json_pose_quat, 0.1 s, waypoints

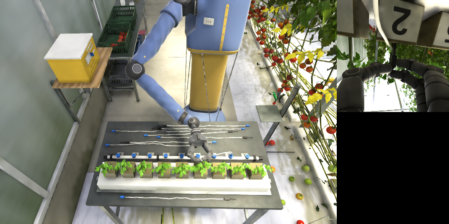R 960 -22 988, 97 25 -5, -26 96 -7, 0, tips 0 -13 157, 15 15 160, -15 3 159. Base. Camera 1507 -84 2056, -63 -13 -77, -15 99 -4
{"arm": {"position": [0.960, -0.022, 0.988], "rotation": [0.687, -0.117, 0.715, 0.064], "gripper": 0.000, "thumb": [0.000, -0.013, 0.157], "index": [0.015, 0.015, 0.160], "middle": [-0.015, 0.003, 0.159]}, "base": [0.000, 0.000, 0.000]}

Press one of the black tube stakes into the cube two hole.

{"arm": {"position": [0.957, -0.023, 0.952], "rotation": [0.684, -0.117, 0.717, 0.063], "thumb": [0.000, 0.011, 0.140], "index": [0.015, -0.007, 0.147], "middle": [-0.015, -0.016, 0.145]}, "base": [0.000, 0.001, 0.000]}
